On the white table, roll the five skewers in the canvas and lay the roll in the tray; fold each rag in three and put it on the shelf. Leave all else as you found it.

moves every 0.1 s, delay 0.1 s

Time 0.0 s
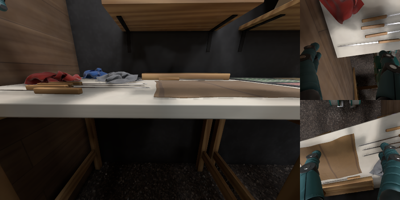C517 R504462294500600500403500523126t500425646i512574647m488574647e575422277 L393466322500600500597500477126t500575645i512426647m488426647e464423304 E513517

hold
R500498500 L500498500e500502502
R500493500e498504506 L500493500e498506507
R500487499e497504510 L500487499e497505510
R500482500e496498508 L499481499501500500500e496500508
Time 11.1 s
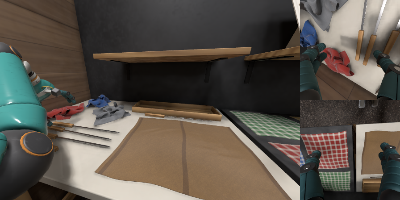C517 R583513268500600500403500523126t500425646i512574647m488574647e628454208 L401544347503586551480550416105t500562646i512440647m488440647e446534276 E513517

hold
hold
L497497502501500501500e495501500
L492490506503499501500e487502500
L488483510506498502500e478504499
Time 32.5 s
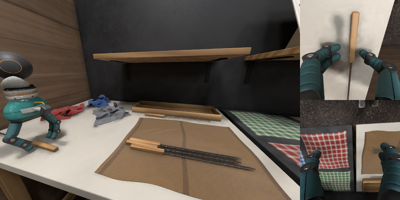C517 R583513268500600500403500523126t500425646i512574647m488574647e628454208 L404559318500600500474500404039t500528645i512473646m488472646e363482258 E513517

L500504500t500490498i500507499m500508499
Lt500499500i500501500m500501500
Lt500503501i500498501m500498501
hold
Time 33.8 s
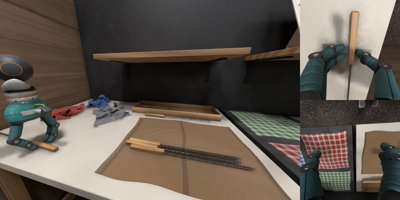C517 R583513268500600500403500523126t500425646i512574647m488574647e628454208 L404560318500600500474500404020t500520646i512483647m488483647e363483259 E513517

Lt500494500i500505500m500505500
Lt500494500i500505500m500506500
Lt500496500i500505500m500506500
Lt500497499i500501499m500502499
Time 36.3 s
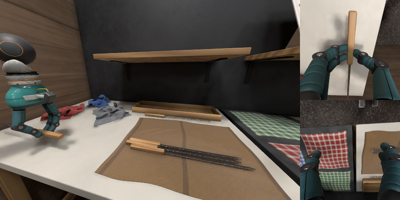C517 R583513268500600500403500523126t500425646i512574647m488574647e628454208 L417548317500600500474500404009t500514645i512488646m488488647e365482263 E513517

L545500494500499499500
L546500494
L545500494
L546500495
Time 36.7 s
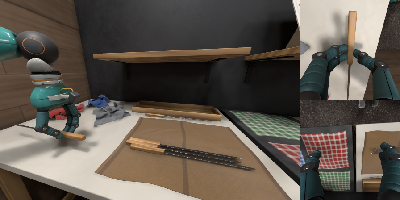C517 R583513268500600500403500523126t500425646i512574647m488574647e628454208 L434548315500600500474500403009t500514645i512488646m488488647e374490273 E513517

L546501495500499500500
L546500494
L546500494
L545500495
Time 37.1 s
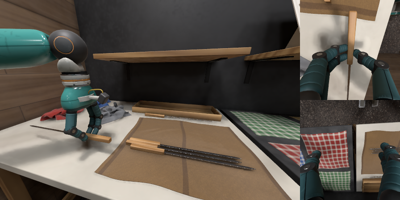C517 R583513268500600500403500523126t500425646i512574647m488574647e628454208 L457548312500600500475500403009t500514645i512488646m488488647e388497283 E513517

L546500494
L546500494500499499500
L546500494e539505517
L545500495e538494518
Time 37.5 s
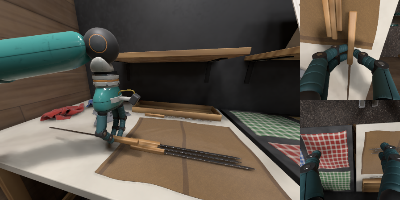C517 R583513268500600500403500523126t500425646i512574647m488574647e628454208 L475548310500600500476500403009t500514645i512488646m488488647e405501292 E513517

L545500495e540493515
L545499495500499500500e542498511
L545500494
L545501494
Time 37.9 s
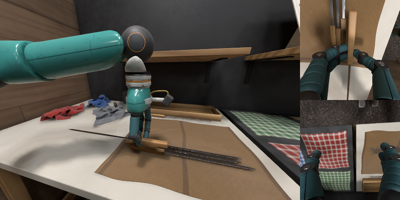C517 R583513268500600500403500523126t500425646i512574647m488574647e628454208 L495548307500600500477500403009t500514645i512488646m488488647e424500297 E513517

L546500494t500486494m500513494
L546500494500499499500
L545500495
L545499495
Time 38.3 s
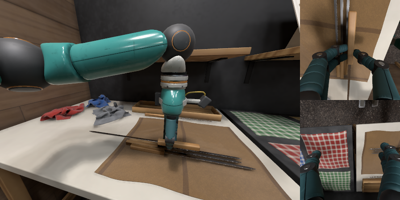C517 R583513268500600500403500523126t500425646i512574647m488574647e628454208 L517548305500600500478500403009t500514645i512488646m488489646e444500297 E513517

L545499494
L545500494
L543501495
L536503496
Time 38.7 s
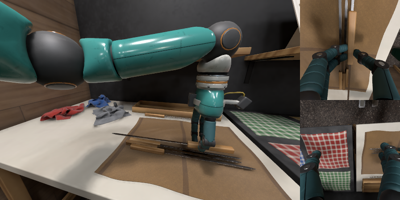C517 R583513268500600500403500523126t500425646i512574647m488574647e628454208 L537548302500600500478500403009t500514645i512488646m488489646e463497293 E513517

L529505496500499500500
L518507498
L509509499
L502508500501500499500
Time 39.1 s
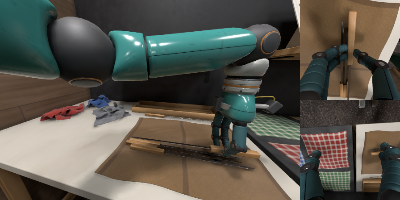C517 R583513268500600500403500523126t500425646i512574647m488574647e628454208 L546551301499600500478499402009t500514645i512488646m488489646e472497289 E513517

L501506500
L500503500
hold
hold
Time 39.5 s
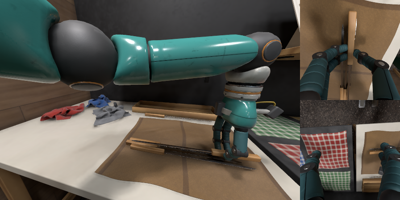C517 R583513268500600500403500523126t500425646i512574647m488574647e628454208 L546553301500600500478500402009t500514645i512488646m488489646e472498289 E513517

hold
L500502501
L500503501500501500500
L500504501
L500506501500502500500
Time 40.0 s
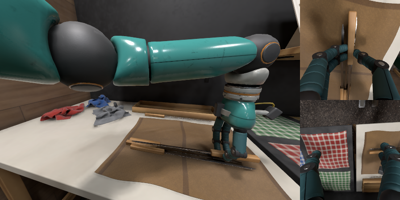C517 R583513268500600500403500523126t500425646i512574647m488574647e628454208 L546554302500600500478500403009t500514645i512488646m488489646e472498289 E513517

L500506501
L501505501500501500500
L501504501
L500503500
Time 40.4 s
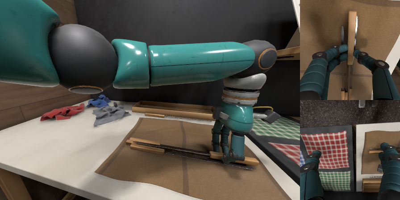C517 R583513268500600500403500523126t500425646i512574647m488574647e628454208 L546557302500600500476500403009t500514645i512488646m488489646e472499288 E513517

L500502500
L500502500
hold
hold
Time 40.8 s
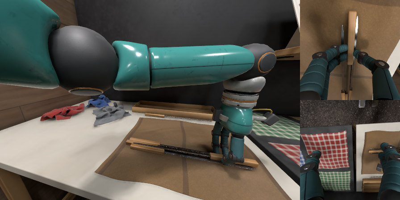C517 R583513268500600500403500523126t500425646i512574647m488574647e628454208 L546558302500600500476500403009t500514645i512488646m488489646e472500288 E513517

L500499500
hold
Lt500489496i500509497m500509496
Lt500496499i500503499m500503499
Lt500501500i500499500m500499500
Lt500502500i500498500m500498500
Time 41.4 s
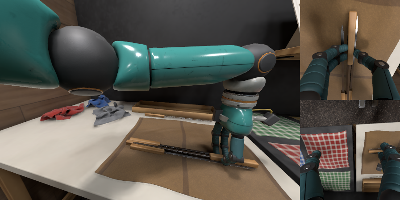C517 R583513268500600500403500523126t500425646i512574647m488574647e628454208 L546557302500600500476500403011t500516646i512488647m488488647e472500288 E513517

Lt500503500i500497500m500497500
Lt500504500i500496500m500496500
Lt500505500i500494500m500494500
Lt500503500
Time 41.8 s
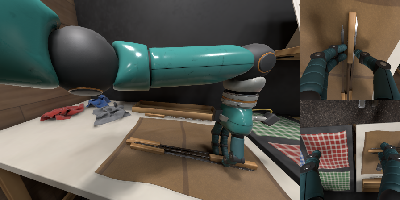C517 R583513268500600500403500523126t500425646i512574647m488574647e628454208 L546557302500600500476500403021t500521646i512482647m488483647e472500288 E513517

hold
hold
hold
hold
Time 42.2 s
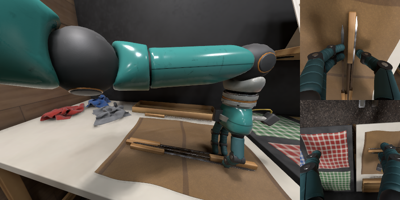C517 R583513268500600500403500523126t500425646i512574647m488574647e628454208 L546557302500600500476500403024t500521646i512480647m488481647e472500288 E513517

hold
hold
L500497500e500495502
L499493501
L498488502
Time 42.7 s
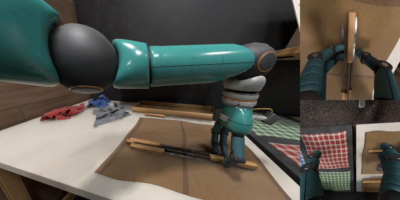C517 R583513268500600500403500523126t500425646i512574647m488574647e628454208 L546556302500600500476500403024t500521646i512480647m488480647e472498289 E513517

L497485504
L493485510502500500500
L488488516504500499500
L482492523507500498500
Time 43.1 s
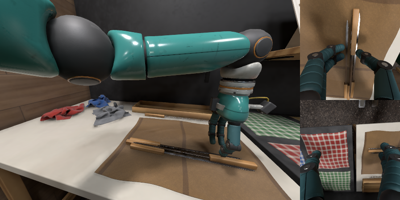C517 R583513268500600500403500523126t500425646i512574647m488574647e628454208 L543550306501600503476503403024t500521646i512480647m488480647e469495292 E513517

L478496529509500498500
L475498532510499498500
L474498533510499498500
L474498534510500498500
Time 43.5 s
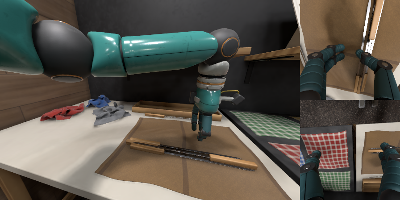C517 R583513268500600500403500523126t500425646i512574647m488574647e628454208 L531548322504598520477520405024t500521646i512480647m488480647e456495296 E513517

L475497534510500497500
L474498534510500497500e471496507
L475499533510500498500
L478500533508500499500
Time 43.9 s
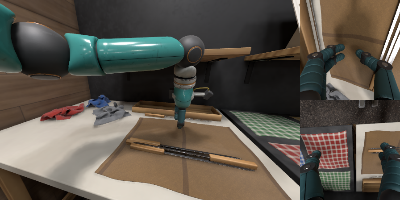C517 R583513268500600500403500523126t500425646i512574647m488574647e628454208 L521547336508594533478534408024t500521646i512480647m488480647e444494299 E513517

L482502531505500499500
L485502530503500499500
L487504529
L488505529501500500500
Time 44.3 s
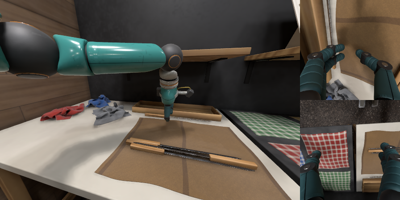C517 R583513268500600500403500523126t500425646i512574647m488574647e628454208 L514549351509592537478538410024t500521646i512480647m488480647e439494299 E513517

L488505528502500500500
L488504528
L489504527
L492503521501500499500
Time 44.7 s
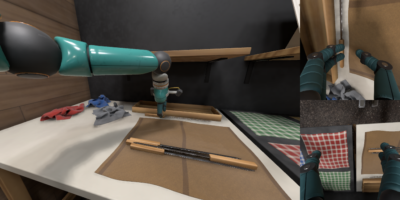C517 R583513268500600500403500523126t500425646i512574647m488574647e628454208 L509551363509592539478540411024t500521646i512480647m488480647e440494299 E513517

L495502513
L497501506
L499500502
hold
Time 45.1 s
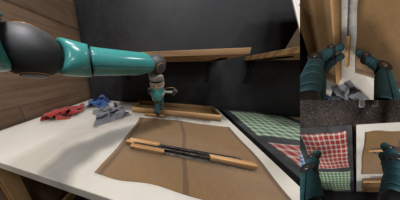C517 R583513268500600500403500523126t500425646i512574647m488574647e628454208 L508551365510591539479540411024t500521646i512480647m488480647e441494299 E513517

hold
L500502501t500495500i500504500m500504500
L500504502498500501500t500494500i500505500m500505500
L500506504496500501500t500494500i500505500m500505500
L500507506496500501500t500497499i500502499m500502499
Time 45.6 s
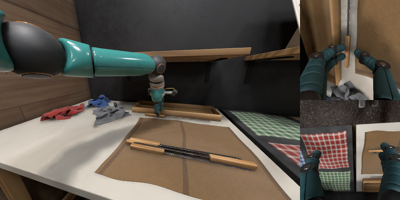C517 R583513268500600500403500523126t500425646i512574647m488574647e628454208 L508553366509593536478538410015t500516646i512484647m488484647e443494299 E513517

L500508507495500501500t500493497i500505498m500505498
L499508506495500501500t500499500i500502500m500502500
L499507504497500501500m500501501
L500506502498500501500
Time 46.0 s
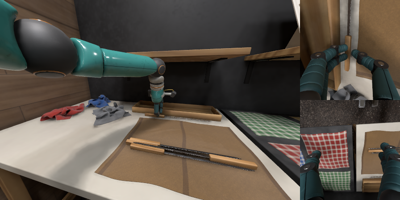C517 R583513268500600500403500523126t500425646i512574647m488574647e628454208 L507557369508595530478531408010t500513645i512487646m488487647e450494298 E513517

L500504502
L500503501499500500500
L500503501
hold
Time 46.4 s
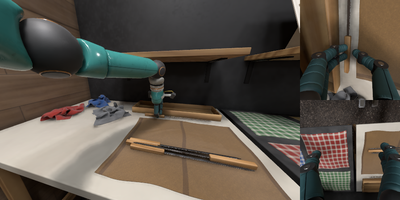C517 R583513268500600500403500523126t500425646i512574647m488574647e628454208 L507558369507595529477530407010t500514646i512487646m488487646e452493298 E513517

L500503500
hold
Lm500499500
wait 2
L500502499
L500502498m500499501
L499502498
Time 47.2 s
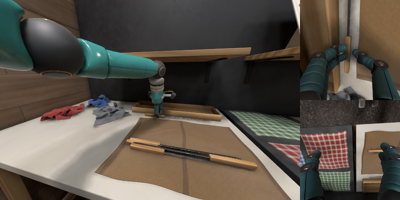C517 R583513268500600500403500523126t500425646i512574647m488574647e628455208 L508558369507595529478530407011t500514646i512487646m488486646e452494298 E513517

L498502497
L498502496
L498502496
L499502496
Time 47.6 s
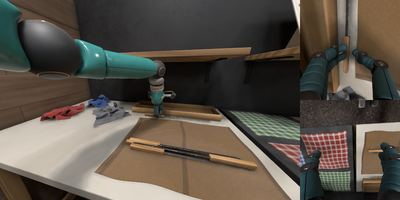C517 R583513268500600500403500523126t500425646i512574647m488574647e628454208 L507558368507595529477530407012t500514646i512487647m488484647e450494298 E513517

L499502496m500503499
L498502497
L498502498m500504499
hold
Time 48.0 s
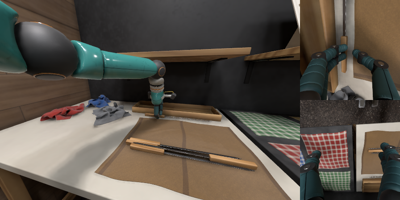C517 R583513268500600500403500523126t500425646i512574647m488574647e628454208 L507558367507595529477530407011t500514646i512487647m488485647e448495298 E513517

hold
Lm500503499
hold
hold
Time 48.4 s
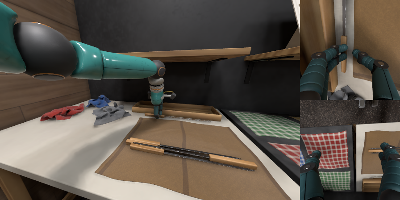C517 R583513268500600500403500523126t500425646i512574647m488574647e628454208 L507558367507595529477530407010t500514646i512487646m488487646e448495298 E513517

hold
hold
Lt500503500i500496500m500497500
L500501500
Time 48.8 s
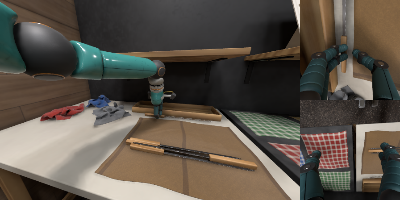C517 R583513268500600500403500523126t500425646i512574647m488574647e628454208 L507558367507595529478530407011t500514646i512486646m488488646e448495298 E513517

L500499501t500503500i500496501m500496501
L500497502m500497501
L501497503i500500501
L501499504501500500500i500501500m500499500
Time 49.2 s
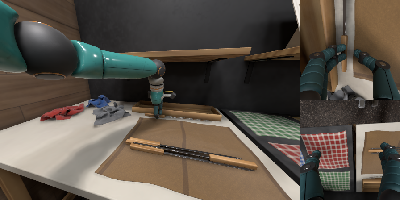C517 R583513268500600500403500523126t500425646i512574647m488574647e628454208 L507557367507595529477530407017t500517646i512483647m488484647e449494298 E513517

L501500505
L501500506502500500500
L501501505
L501502504501500500500
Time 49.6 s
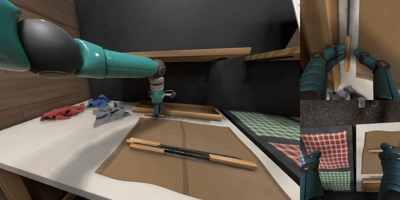C517 R583513268500600500403500523126t500425646i512574647m488574647e628454208 L507557370507595531478532408017t500517646i512483647m488484647e451494298 E513517

L501502503
L501502501
L500503500
L500504500
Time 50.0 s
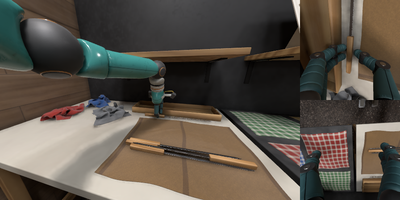C517 R583513268500600500403500523126t500425646i512574647m488574647e628454208 L508558370507595531478532408017t500517646i512484647m488484647e452494298 E513517

hold
L500503501i500499500
hold
hold
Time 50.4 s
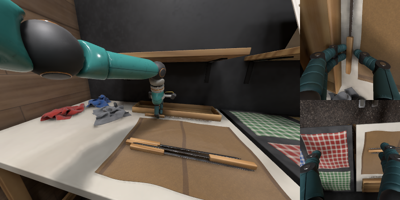C517 R583513268500600500403500523126t500425646i512574647m488574647e628454208 L508558371508594532478533408017t500517646i512484647m488484646e453494298 E513517

hold
Li500500499
hold
L499502499t500494500i500505500m500505500
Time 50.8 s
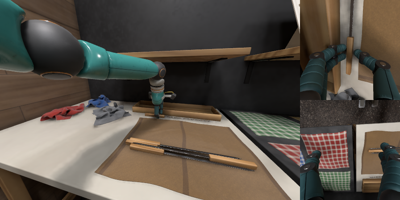C517 R583513268500600500403500523126t500425646i512574647m488574647e628454208 L508558371508595532478533408017t500517646i512484646m488484647e453494297 E513517

L499501499500500500500i500503501
Lt500495500i500504501m500502500
Lt500494500i500498500m500499500
Lt500496499i500503499m500504499
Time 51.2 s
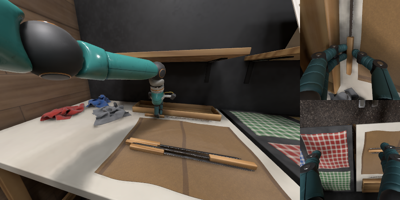C517 R583513268500600500403500523126t500425646i512574647m488574647e628454208 L508559370508594532478533408009t500511646i512485647m488485647e452494298 E513517

Lt500495497i500505498m500506498
L500501500t500495498i500508498m500509498
Lt500495498m500507498
Lt500495498i500506498
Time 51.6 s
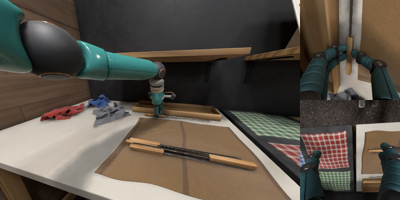C517 R583513268500600500403500523126t500425646i512574647m488574647e628454208 L508558370508594532478533408006t500511646i512488646m488488647e452494298 E513517

hold
hold
L500502499t500495498
L499501499
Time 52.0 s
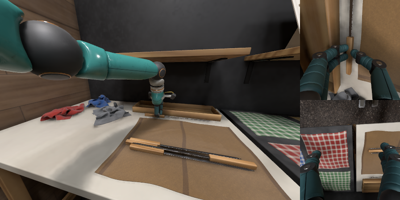C517 R583513268500600500403500523126t500425646i512574647m488574647e628455208 L508558370508594532478533408004t500510645i512489646m488489646e452494298 E513517

L499500498t500494497i500505498m500505498
L499499497t500493497i500506498m500506498
L500497497t500493497i500507498m500507498
L500496497t500493497m500508497e494496502
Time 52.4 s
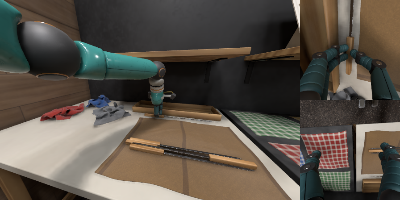C517 R583513268500600500403500523126t500425646i512574647m488574647e628454208 L507557369508595532478533408003t500508644i512489646m488489647e450495298 E513517

L499496496501500499500t500492497i500508497
L499497495502500499500t500491496i500509496m500509496
L499497494502500499500
L498497494502500500500
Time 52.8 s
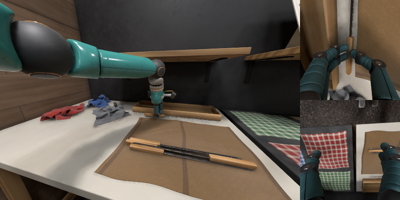C517 R583513268500600500403500523126t500425646i512574647m488574647e628454208 L507556367509594534478535409002t500508644i512489646m488489647e445494299 E513517

L499497495502500500500t500491496i500510496m500510496
L499498497
L500500498
hold
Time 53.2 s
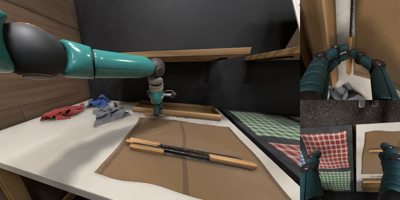C517 R583513268500600500403500523126t500425646i512574647m488574647e628454208 L506555366509593536478537410002t500508644i512489647m488489647e442494299 E513517

L500500499501500500500
hold
hold
L501500495499500500500
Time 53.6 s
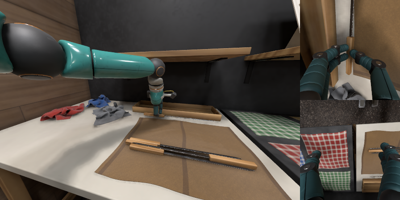C517 R583513268500600500403500523126t500425646i512574647m488574647e628454208 L506555365509593537478538410002t500508644i512489647m488489647e442495299 E513517

L502500487
L504501477498500500500
L505501469497500501500
L506500466497500501500
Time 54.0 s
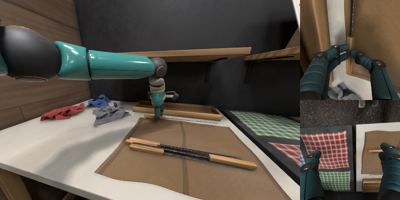C517 R583513268500600500403500523126t500425646i512574647m488574647e628454208 L508555354508594534478535409002t500508644i512489647m488489647e438496299 E513517

L506501466497500501500e493501500
L506502466496500501500
L507500466496500500500t500492497i500511495m500511495
L506501467496500500500
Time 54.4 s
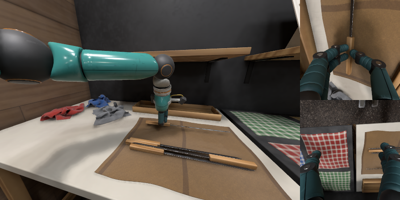C517 R583513268500600500403500523126t500425646i512574647m488574647e628454208 L511555341507595530478531407002t500508644i512489647m488489647e436497299 E513517

L505501471497500501500
L504503480
L502504490
L501504496499500500500
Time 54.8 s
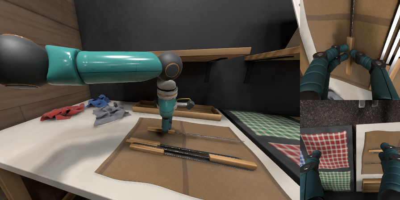C517 R583513268500600500403500523126t500425646i512574647m488574647e628454208 L512557332506596527477528407002t500508645i512489647m488489647e435499298 E513517

L501503499
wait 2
L500500500
hold
Lt500494497i500508496m500508496
Lt500498499i500503499m500503499
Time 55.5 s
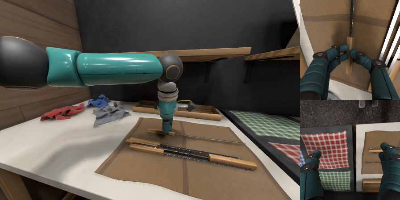C517 R583513268500600500403500523126t500425646i512574647m488574647e628454208 L512557331506596527477527407002t500508645i512489647m488489647e436500298 E513517

Lt500501500i500499500m500499500
Lt500502500i500498500m500498500
Lt500503500i500496500m500496500
Lt500504500i500495500m500495500
